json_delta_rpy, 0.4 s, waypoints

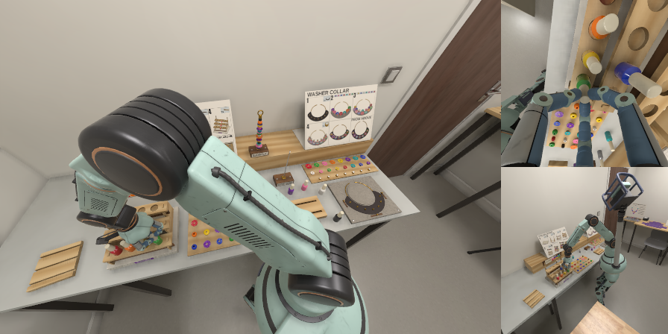R 427 274 934, 6 -5 -100, 72 -69 8, 11, tips 0 -14 145, 13 7 145, -11 7 145. Base. Head -43 49. Camera 27 157 1557, 48 -45 -75, -68 -73 0

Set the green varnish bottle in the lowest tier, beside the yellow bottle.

{"arm": {"position": {"x": 0.0, "y": -0.1, "z": -0.8}, "grip": 0.12, "thumb": {"thumb_x": 0.0, "thumb_y": -3.2, "thumb_z": 0.2}, "index": {"index_x": 1.7, "index_y": 0.6, "index_z": 0.2}, "middle": {"middle_x": -2.7, "middle_y": 1.2, "middle_z": 0.2}}, "base": {"forward": 0.0, "left": 0.1, "turn_left": 0.0}, "head": {"pan": 0.1, "tilt": 0.0}}
